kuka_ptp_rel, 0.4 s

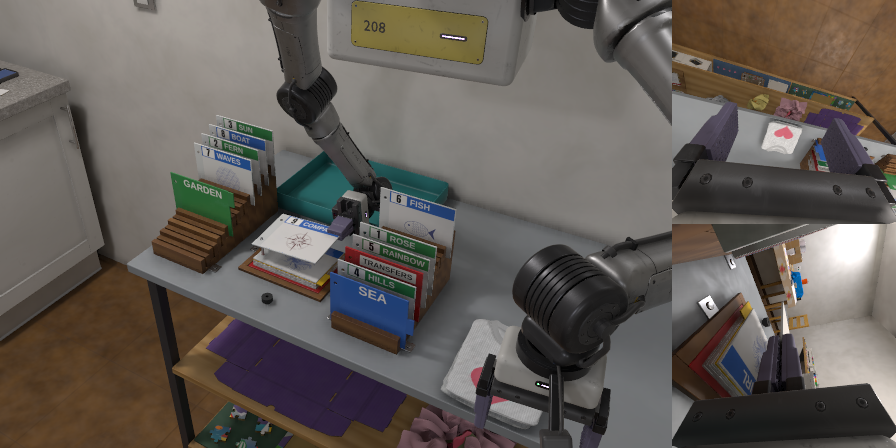R joints -29 14 -78 41 -104 -108 69, -76 -200 87, 99 -12 -7, 6 -8 99, 2. L joints 51 45 -56 95 63 -95 41, 536 289 387, 0 0 -100, 0 -100 0, 94. Torso joints 653. Base. Camera 1016 275 943, -75 -33 -57, -40 92 0

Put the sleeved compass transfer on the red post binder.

R: PTP_REL {A1 0.19, A2 0.24, A3 -0.27, A4 -0.18, A5 0.75, A6 0.21, A7 10.25}
R: GRIP(0.1)
